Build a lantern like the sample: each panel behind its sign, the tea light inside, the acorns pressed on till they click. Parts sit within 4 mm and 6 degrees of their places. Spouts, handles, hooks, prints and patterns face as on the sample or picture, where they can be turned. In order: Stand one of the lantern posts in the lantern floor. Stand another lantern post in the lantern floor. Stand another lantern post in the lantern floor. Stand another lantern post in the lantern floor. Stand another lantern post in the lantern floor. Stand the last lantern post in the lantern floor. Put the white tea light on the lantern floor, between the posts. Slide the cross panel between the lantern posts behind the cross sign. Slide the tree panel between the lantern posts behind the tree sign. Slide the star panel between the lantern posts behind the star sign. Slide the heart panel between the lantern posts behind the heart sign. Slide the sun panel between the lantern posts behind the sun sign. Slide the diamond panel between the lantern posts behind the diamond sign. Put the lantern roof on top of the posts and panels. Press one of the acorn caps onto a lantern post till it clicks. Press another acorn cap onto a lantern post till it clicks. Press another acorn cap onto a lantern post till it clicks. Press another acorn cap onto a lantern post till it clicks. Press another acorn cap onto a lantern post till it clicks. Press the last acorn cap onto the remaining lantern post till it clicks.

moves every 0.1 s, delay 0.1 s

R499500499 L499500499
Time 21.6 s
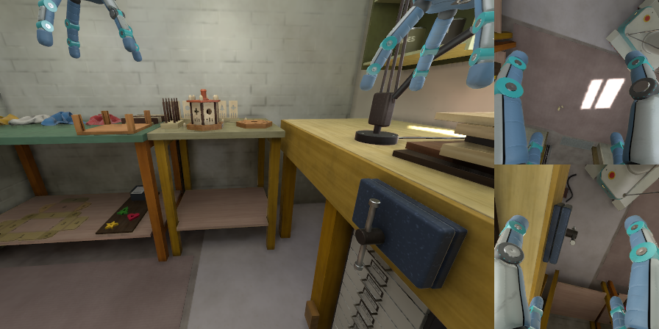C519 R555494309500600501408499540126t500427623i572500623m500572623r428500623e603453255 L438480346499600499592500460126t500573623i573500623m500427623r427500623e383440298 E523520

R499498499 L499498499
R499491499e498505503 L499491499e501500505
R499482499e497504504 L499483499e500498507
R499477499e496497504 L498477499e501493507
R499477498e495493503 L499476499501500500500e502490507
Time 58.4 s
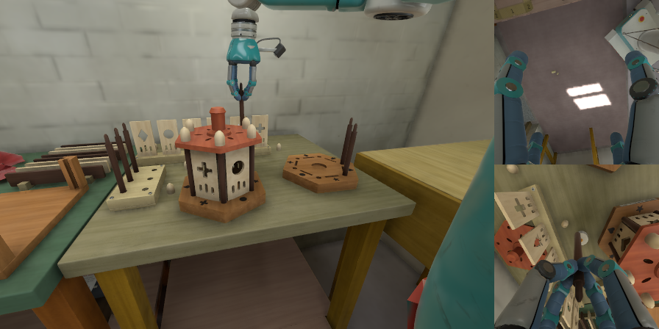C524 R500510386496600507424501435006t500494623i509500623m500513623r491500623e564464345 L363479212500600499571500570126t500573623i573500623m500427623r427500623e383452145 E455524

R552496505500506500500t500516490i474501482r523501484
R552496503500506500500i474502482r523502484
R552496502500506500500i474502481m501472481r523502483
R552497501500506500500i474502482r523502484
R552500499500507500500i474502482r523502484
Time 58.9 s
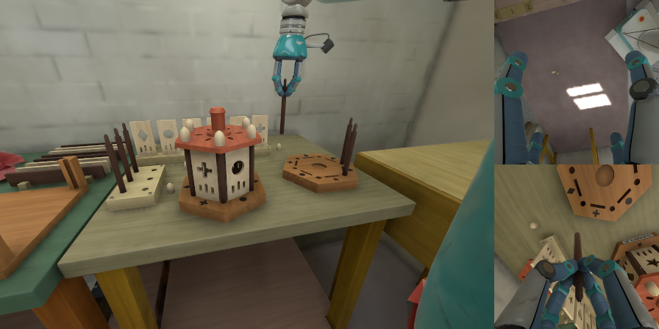C524 R530508389497600507417501445006t500494623i509500623m500513623r491500622e586459338 L363479212500600499571500570126t500573623i573500623m500427623r427500623e383452145 E455524

R550505498500507500500i474502482r523502484
R545510498500506500500i474502481m501473481r523502483
R528515498i474502481m501473481r523502483
R512518498500502499500i474502482r523502484
R503513499i474502482r523502484
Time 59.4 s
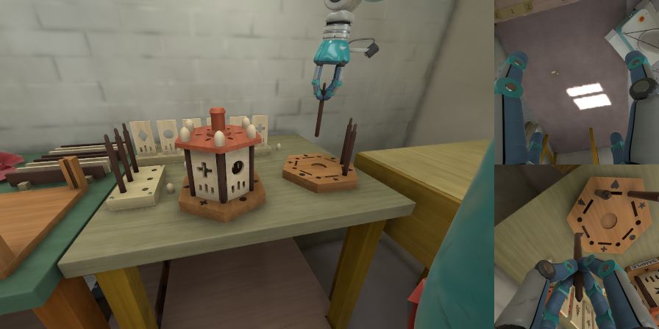C524 R554512389497600507411501454006t500493623i509500623m500513623r491500622e600453327 L363479212500600499571500570126t500573623i573500623m500427623r427500623e382452145 E455524

Ri474502482r523502484
Ri474502481m501473481r523502484
Ri474502481m501473481r523502484
R499500498i474502481m501473481r523502484
Ri474502481m501473481r523503484
R499502499i474503481m501473481r523503484
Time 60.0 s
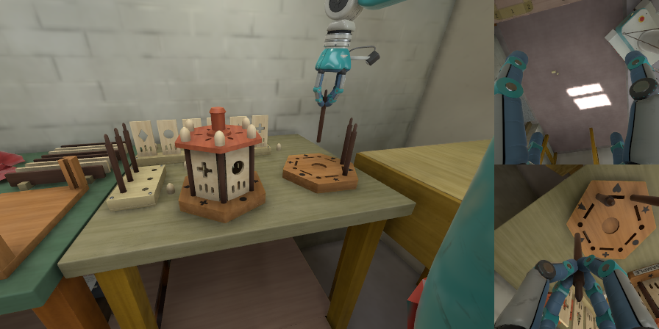C524 R555515389498600507411501455006t500493623i509500623m500513623r491500622e600453327 L363479212500600499571500570126t500573623i573500623m500427623r427500623e383452145 E455524

R499506500498500501500i474503481m501473481r523503484
R500509500496500501500i474503481m501473481r523503484
R500510501496500501500i474503481m501473481r523503484
R499507500497500501500i474503481m501473481r523503484
R500503499i474503481m501473481r523503484
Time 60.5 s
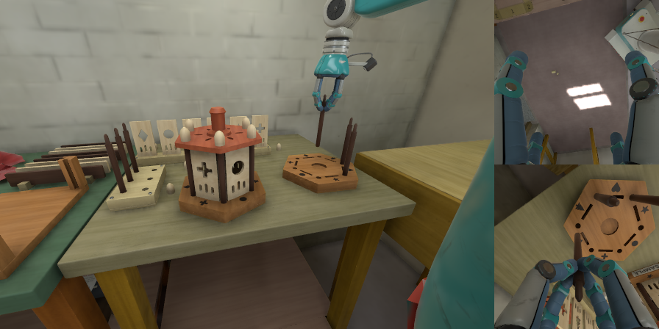C524 R555519390496600502411498455006t500493623i509500623m500513623r491500622e599455329 L363479212500600499571500570126t500573623i573500623m500427623r427500623e383452145 E455524

Ri474503481m501473481r523503484
Ri474503481m501473481r523503484
Ri474503481m501472481r523503484
R501504498500500499500i474503481m501472481r523503484
R505510497i474503481m501472481r523503484
R505515497i474503481m501472481r523503484
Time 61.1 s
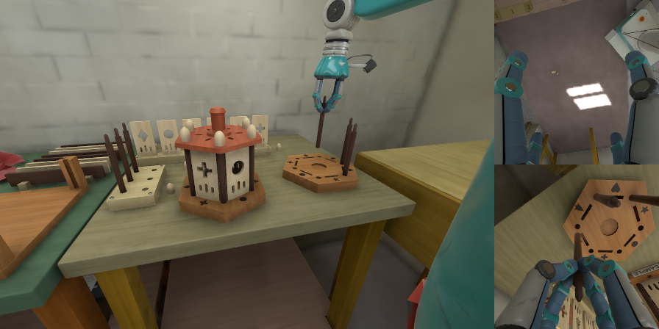C524 R555519390497600502411498455006t500493623i509500623m500513623r491500622e598456329 L363479212500600499571500570126t500573623i573500623m500427623r427500623e383452145 E455524

R503515498i474503481m501472481r523503484
R500513498i474503481m501472481r523503484
R499509498i474503481m501472481r523503484
R499507498i474503481m501472481r523503484
R500508498t500515490i474503481m501472481r523504484
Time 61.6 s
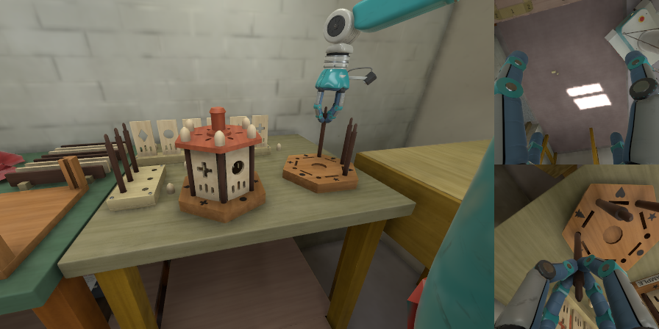C524 R557526389497600501411498455006t500493623i509500623m500513623r491500622e599457329 L363479212500600499571500570126t500573623i573500623m500427623r427500623e383452145 E455524

R500510498i474503481m501472481r523504484
R500513498i474503481m501472480r523504484
R500515498i474504481m501472480r523504484
R500515498i474504481m501472480r523504484
R500513498i474504481m501472480r523504484
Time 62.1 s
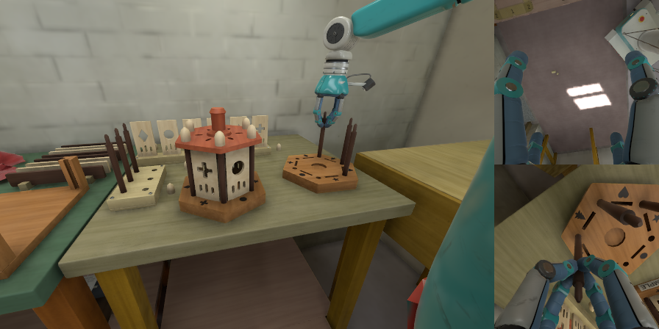C524 R557530389497600502411498455006t500494623i509500623m500513623r491500622e598458330 L363479212500600499571500570126t500573623i573500623m500427623r427500623e383452145 E455524

Ri474504481m501472480r523504484
Ri474504482m501472481r523504485
Ri474504482m501472481r523504485
R500507498499500499500i474504482m501472481r523504485
Ri474504482m501472481r523504485
Ri474504482m501472481r523504485
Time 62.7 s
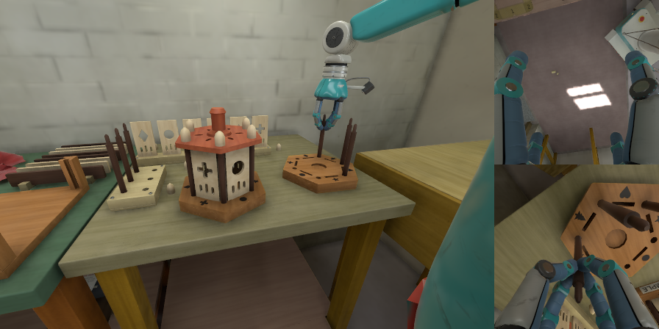C524 R557532390497600502411498455006t500494623i509500623m500512623r491500622e598459330 L363479212500600499571500570126t500573623i573500623m500427623r427500623e383452145 E455524

Ri474504482m501472481r523504485
R501507497i474504482m501472481r523504485
Rt500515491i474504482m501472481r523504485
Ri474504481m501472480r523504484
R501507498i474504481m501472480r523504484
Ri474504482m501472481r523504485
Ri474504482m501472481r523504485
R500506498t500508496i486502492m501485492r512502493
R500503498t500500499i499500500m500499500r501500500
R500502499t500499500i501500500m500501500r499500500
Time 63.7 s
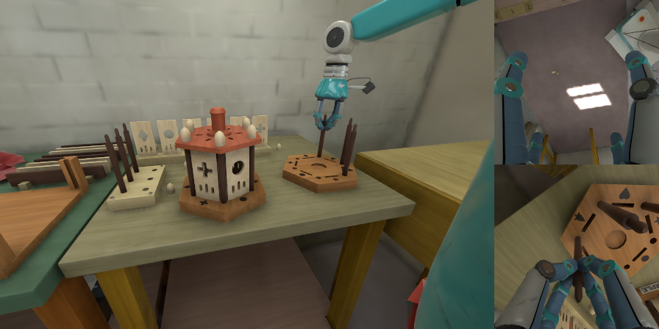C524 R557531389497600502411498455006t500493623i509500623m500513623r490500623e599458330 L363479212500600499571500570126t500573623i573500623m500427623r427500623e383452145 E455524

Rt500497500i502500500m500502500r498500500
R499495498t500496500i503500499m500503499r497500499
R499482498t500491500i508500499m500507499r492500500
R496468498500499500500t500485500i514500499m500514499r485500500
R490460497500498500500i512500500m500510500r489500500
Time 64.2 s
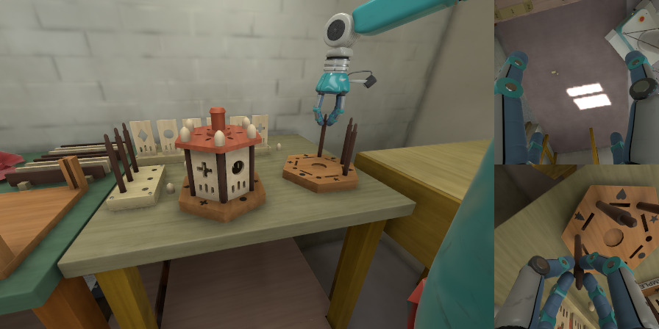C524 R557526389497600501411498455020t500486623i515500623m500519623r484500623e599457329 L363479212500600499571500570126t500573623i573500623m500427623r427500623e383452145 E455524

R477463495500497500500m500505500r493500500e492494504
R461476491500495500500e485502511
R449488489500494499500e479510516
R447496487500495499500e475512518
R446497486500494500500e473511517
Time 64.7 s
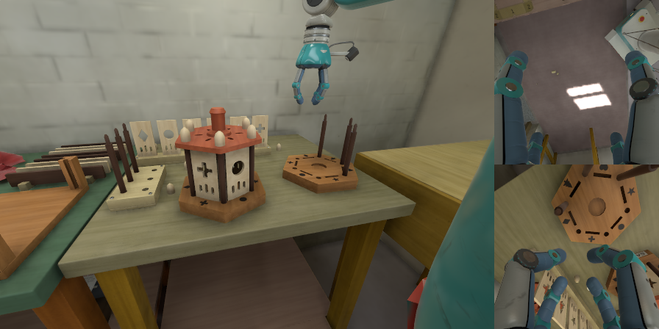C524 R539513386498600501415499448037t500475623i525500623m500526623r475500623e593457333 L363479212500600499571500570126t500573623i573500623m500427623r427500623e383452145 E455524

R447499485500494500500e471512516
R447500484500494500500e468510515
R447500483500494499500
R448499482500494499500
R448499481500495500500
